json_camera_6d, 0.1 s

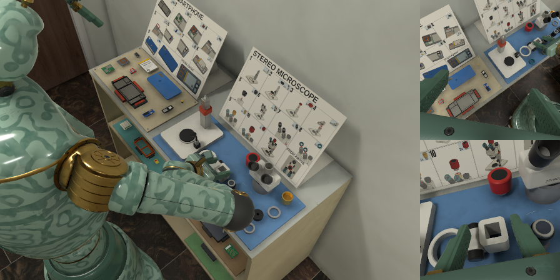R 34 90 1272, 65 -6 76, 61 63 -48, 56. L -304 -379 1096, 60 45 65, -13 87 -48, 110. Base. Camera 1139, 0 -61 -80
{"right": {"position": [0.034, 0.090, 1.272], "rotation": [0.448, -0.777, -0.441, 0.613, 0.627, -0.481], "gripper": 0.056}, "left": {"position": [-0.304, -0.379, 1.096], "rotation": [0.787, -0.211, -0.580, -0.125, 0.866, -0.485], "gripper": 0.110}, "base": [0.000, 0.000, 0.000]}

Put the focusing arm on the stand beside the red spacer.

{"right": {"position": [0.040, 0.095, 1.285], "rotation": [0.449, -0.777, -0.440, 0.614, 0.627, -0.480], "gripper": 0.056}, "left": {"position": [-0.304, -0.379, 1.096], "rotation": [0.787, -0.209, -0.580, -0.126, 0.866, -0.484], "gripper": 0.110}, "base": [0.000, 0.000, 0.000]}
